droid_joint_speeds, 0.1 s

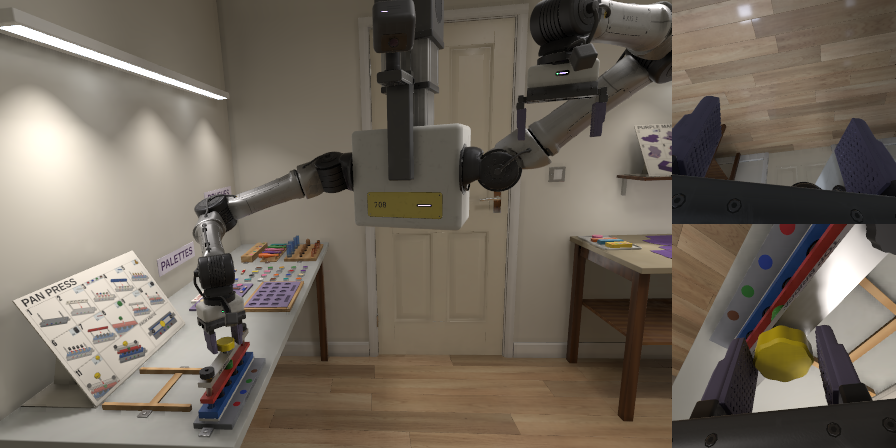R joints 61 57 -82 104 71 -78 -19, 475 -319 910, 0 0 -100, 92 -39 0, 50. L joints -3 126 28 120 132 -90 41, 342 336 1348, 0 0 -100, 0 -100 0, 94. Torso joints 572. Base. Camera 1069 288 1333, -88 -44 -19, -44 90 -5

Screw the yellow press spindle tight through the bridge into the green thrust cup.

[0.00, 0.00, 0.00, 0.00, 0.00, 0.00, 0.00, 0.68, 0.00, 0.00, 0.00, 0.00, 0.00, 0.00, 0.00, 0.00, 0.000, 0.000, 0.000, 0.00]
